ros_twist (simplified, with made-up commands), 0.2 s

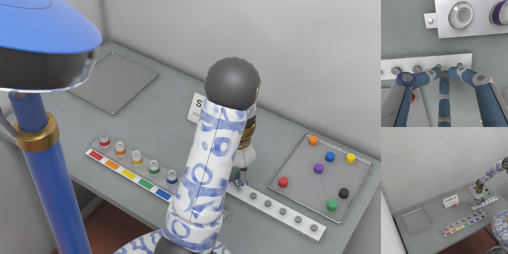R 437 90 57, 0 0 -100, 58 81 0, 13, tips 0 -14 146, 13 8 146, -13 7 146. Base. Camera -327 -278 1134, 57 39 -72, 55 -83 0

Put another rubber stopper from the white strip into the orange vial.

twist: {linear: {x: -0.040, y: 0.173, z: 0.111}, angular: {x: -0.02, y: 0.02, z: 0.04}}
gripper: {position: 0.000}
thumb: {thumb_x: 0.000, thumb_y: 0.000, thumb_z: 0.000}
index: {index_x: 0.000, index_y: 0.000, index_z: 0.000}
middle: {middle_x: 0.000, middle_y: 0.000, middle_z: 0.000}
cmd_vel: {linear: {x: 0.000, y: 0.000}, angular: {z: 0.00}}
